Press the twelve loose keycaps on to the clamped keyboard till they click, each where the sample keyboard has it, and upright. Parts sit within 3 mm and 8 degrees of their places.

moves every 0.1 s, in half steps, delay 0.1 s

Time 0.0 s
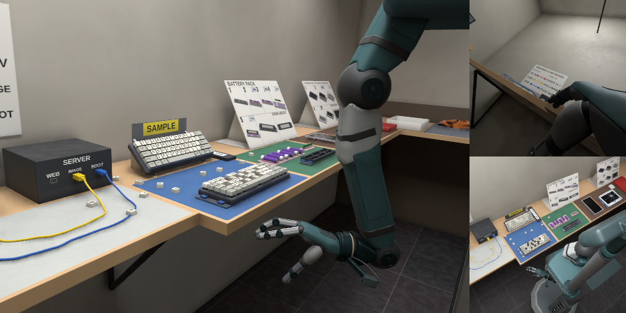C515 R529597410416554494445416507096t515488623i521606624m504606625e564507415

hold
Rm500498500
Ri498500500m500481499
Ri496500500m500456485
Ri495500500m501445462
Rm502458456
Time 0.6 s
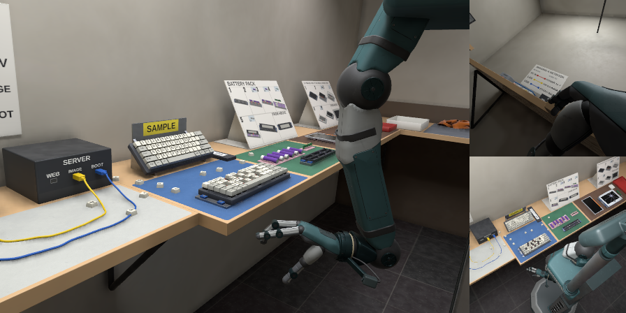C515 R529597410416554494445416507092t515488623i519605624m504585623e564507415

Ri498500500m502482468
hold
Rm501499493
Rt500501500i499499500
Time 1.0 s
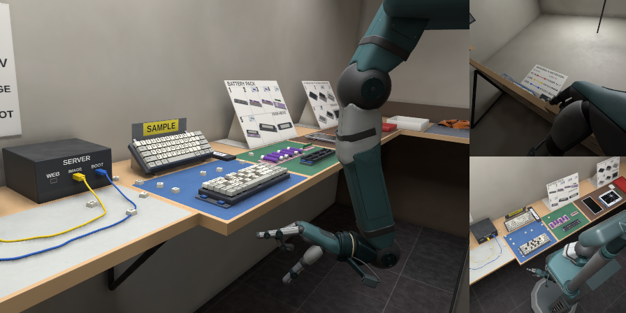C515 R529597410416554494445416507072t515488623i516605624m506544578e564507415

R497492500500500490500t500511501i499489501
R497478500501500474500t500514501
R493462500500500457500t500515501i500486501
R490448500500500447500t500513500i500487500
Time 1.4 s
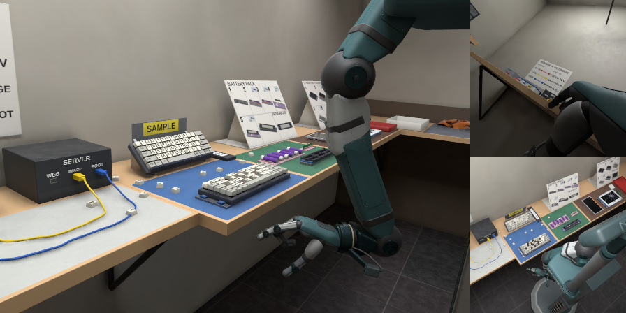C515 R529594410424565494435424507055t515499624i515595625m507543575e556502414

R487430500496500442500t500513500i500487500
R488404501495502441500t500513500i500489500
R488380501495504444500t500512500i500488500
R490370503492506450500t500510500i500488500
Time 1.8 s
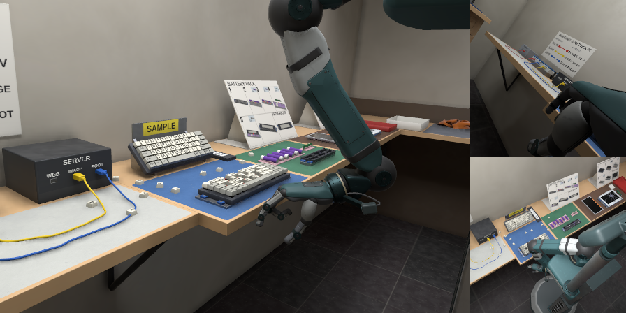C515 R528577410458590493410458509032t515515624i515579625m507543575e528475414

R484368509490512457500t500509500i500495500
R472372519488518464500t500502500i500495500
R457382533488522471500t500503500
R442396549490526477500t500503499i501494499m499500499
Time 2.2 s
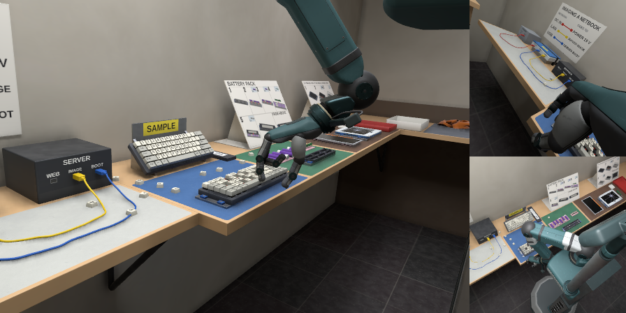C515 R524550412485598488403487520019t515523624i515570625m507543575e516432417

R427410563489528483500t500502500i500499500
R416426572491528489500t500505499i500494499m500500499
R411440578494526495500t500500501i500501500
R406450582496524501500
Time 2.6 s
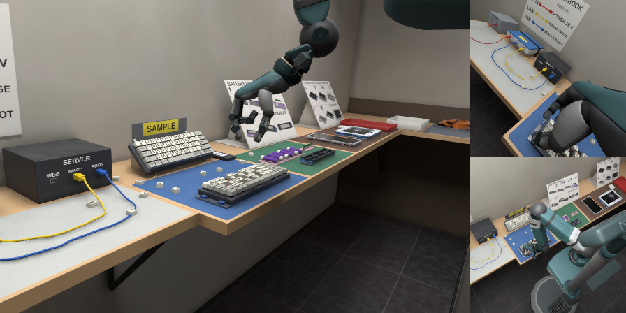C515 R511534423492598484408499538014t515526624i515567625m506543574e523397427

R406456585497522502500t500498500m500500501
R408458583497520502500
R409458582497518502500
R409458582497516502500
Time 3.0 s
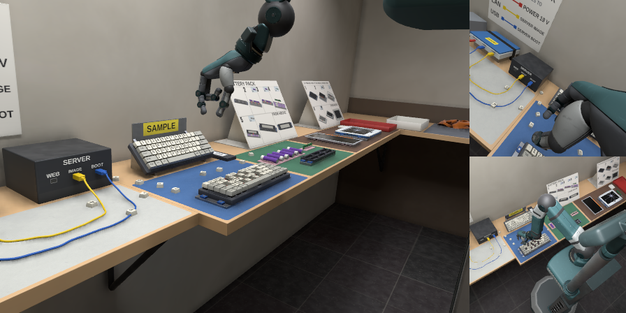C515 R488523442488598481416500554015t515525624i516568625m506543574e530386435

R419462575498514504500
R438472557500510503500
R461482538500506503500
R483492518
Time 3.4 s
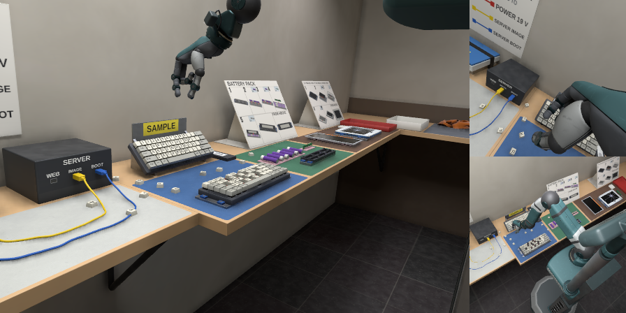C515 R472516455485597481421500562016t515525624i516568625m506543575e533383440

hold
R501500502500500500500
R501500502
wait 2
R500508500e500508500
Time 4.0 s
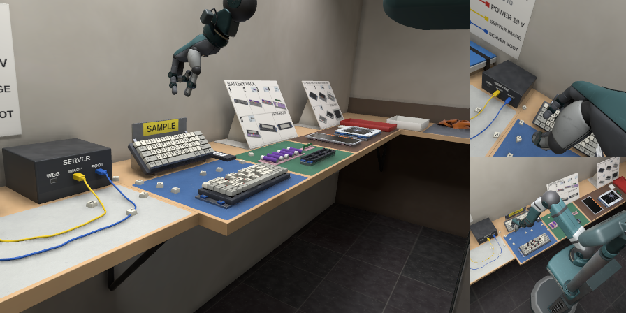C515 R471516457485597481422500562016t515525624i516568625m506543575e534383440

R500522500e500522500
R500534500e500534500
R500542500e498542501
R500550500e494548502
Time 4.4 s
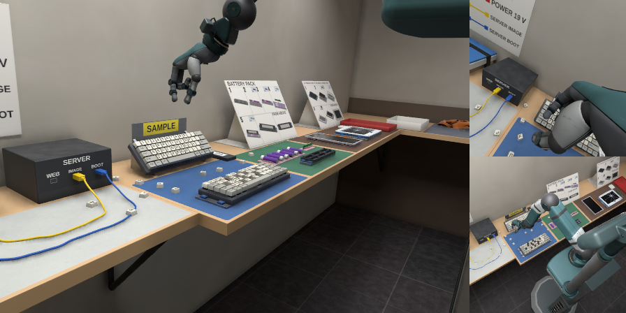C515 R471521457485597481422500562016t515525624i516568625m506543575e534388440

R500546500e497544502
R500538500e500538500
R501536502e502538499
R501540502e500540500
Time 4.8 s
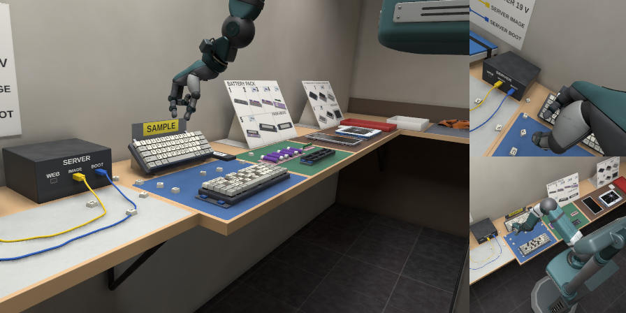C515 R471531457485597481422500562016t515525624i516568625m506543575e533397441

R500538500e500540500
R500538500e500538500
R500538500e500538500
R500540500e500540500
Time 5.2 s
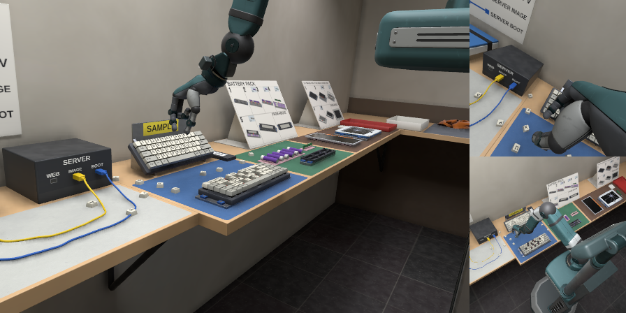C515 R471539457485597481422500562016t515525624i516568625m506543575e533406441

R500540500e502540499
R500540500e502542499
R500542500e500544500
R500544500e500542500
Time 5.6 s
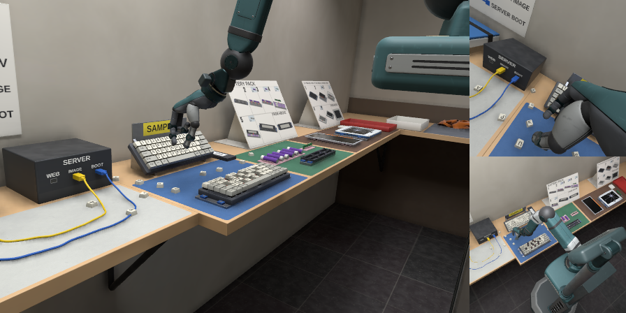C515 R471548457485597481422500562016t515525624i516568625m506543575e533415441

R500542500e500542500
R500536500e502538499
R501526502e506530498
R501516502e506518498
